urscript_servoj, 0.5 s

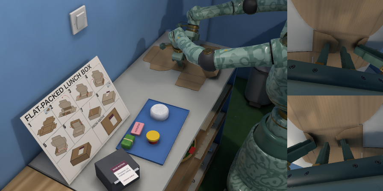R joints 77 15 -79 52 117 -83 50, 597 -58 32, -4 42 -91, 8 -90 -43, 30. L joints 77 16 -81 60 110 -76 66, 589 33 32, 3 -41 -91, 9 -91 42, 30. Torso joints 315. Base. Camera 60 1347 971, 38 -66 -64, -87 -50 0
servoj([1.3451, 0.2584, -1.3730, 0.9129, 2.0407, -1.4439, 0.8712]) # right
rq_move(185) # right
servoj([1.3441, 0.2733, -1.4170, 1.0523, 1.9209, -1.3320, 1.1557]) # left
rq_move(186) # left
set_torso([0.315])
set_base([0.000, 0.000, 0.0000])

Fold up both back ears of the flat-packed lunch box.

servoj([1.3804, 0.2575, -1.3995, 0.9334, 2.0306, -1.4915, 0.9405]) # right
servoj([1.3825, 0.2688, -1.4427, 1.0622, 1.9306, -1.3980, 1.2222]) # left
set_base([0.000, 0.000, 0.0002])
